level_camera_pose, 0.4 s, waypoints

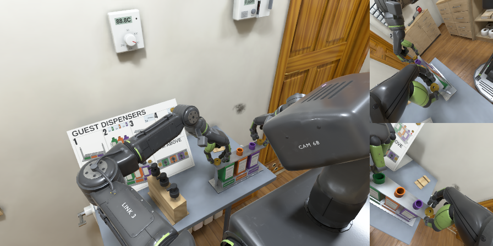R 270 575 682, 0 100 -1, -52 1 86, 31, tips 15 24 124, 23 69 125, 6 70 125, -10 40 66, -21 39 59. L 90 573 584, -1 100 0, -96 -1 -27, 24, tips 19 -29 123, 25 -71 126, 5 -66 124, -10 -40 56, -22 -41 51. Base. Camera 1625, -2 58 82, 100 4 0
R567644421500600499448501586031t500500500i500500500m500500500r500500500l500500500 L522643396499600500404499473024t500500500i500500500m500500500r500500500l500500500 B500500500

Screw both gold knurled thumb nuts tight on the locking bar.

R568644421499600499405500532031r500500499 L523644396500600499441499419028t497504501i499501500m501497501r500500506l501502504
